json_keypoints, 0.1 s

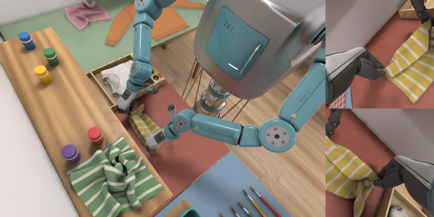R 474 -143 58, -8 5 -100, 99 7 -8, 0, tips 13 36 125, 21 49 125, 3 48 125. L 472 55 57, -8 -4 -100, -99 14 7, 0, tips 14 -40 124, 22 -50 125, 5 -50 124. Base. Camera 701 261 866, -39 -35 -85, -79 61 11
{"right": {"points": [483.6, -149.0, 177.4, 463.8, -143.8, 58.8, 483.7, -142.4, 57.2], "thumb": [13.3, 36.0, 124.9], "index": [20.5, 48.7, 125.1], "middle": [2.6, 48.0, 124.9]}, "left": {"points": [481.9, 60.1, 176.9, 462.3, 56.4, 58.1, 482.0, 53.6, 56.6], "thumb": [13.7, -39.7, 124.1], "index": [21.6, -50.1, 125.4], "middle": [4.9, -49.6, 124.4]}, "base": [0.0, 0.0, 0.000]}

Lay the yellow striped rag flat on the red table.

{"right": {"points": [472.3, -148.6, 173.0, 454.7, -143.2, 54.0, 474.6, -141.8, 52.8], "thumb": [18.8, 67.1, 111.3], "index": [19.0, 29.6, 115.9], "middle": [5.0, 38.8, 120.4]}, "left": {"points": [470.9, 60.1, 172.5, 452.7, 56.5, 53.6, 472.4, 53.7, 52.3], "thumb": [18.8, -68.1, 110.8], "index": [18.8, -30.8, 115.8], "middle": [5.3, -41.1, 120.4]}, "base": [0.0, -0.2, 0.000]}
